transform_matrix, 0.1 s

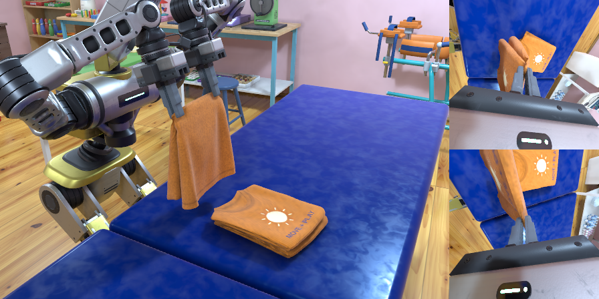R 364 -130 303, 33 2 -94, 94 6 33, 6. L 354 33 303, 33 2 -94, 94 6 33, 6. Base. Camera 910 -789 615, -49 76 -43, 85 53 -1
right matrix: -0.060 0.941 0.333 0.364 0.998 0.057 0.017 -0.130 -0.003 0.333 -0.943 0.303; gripper: 0.006
left matrix: -0.061 0.941 0.333 0.354 0.998 0.057 0.020 0.033 0.000 0.334 -0.943 0.303; gripper: 0.006
base: 0.000 0.000 0.000

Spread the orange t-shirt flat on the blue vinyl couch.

right matrix: -0.012 0.945 0.326 0.359 1.000 0.011 0.002 -0.113 -0.002 0.326 -0.946 0.302
left matrix: -0.016 0.945 0.326 0.357 1.000 0.015 0.006 0.050 0.001 0.326 -0.945 0.301; gripper: 0.005
